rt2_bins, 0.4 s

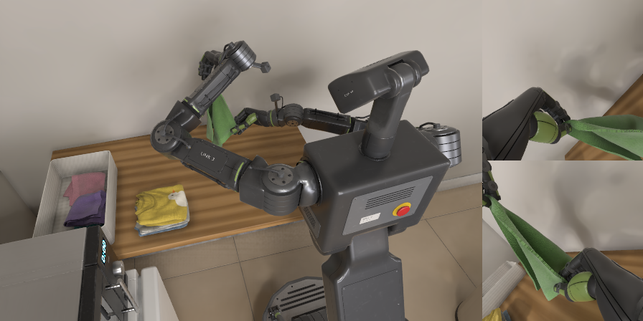R 509 208 1053, -14 91 -38, 99 14 -1, 0, tips 16 40 125, 21 53 126, 3 49 126, -12 47 121, -27 49 109. L 544 261 1246, 27 44 -86, -96 12 -24, 0, tips 16 -38 125, 21 -53 126, 4 -53 126, -12 -47 122, -28 -49 109. Base. Camera -444 442 1863, 68 -19 -71, -29 -95 -3

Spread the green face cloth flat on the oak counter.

0 132 105 135 108 120 130 254 128 128 128 128 128 128 128 128 128 128 128 128 128 128 128 131 125 123 113 131 121 255 128 128 128 128 128 128 128 128 128 128 128 128 128 128 128 128 128 128
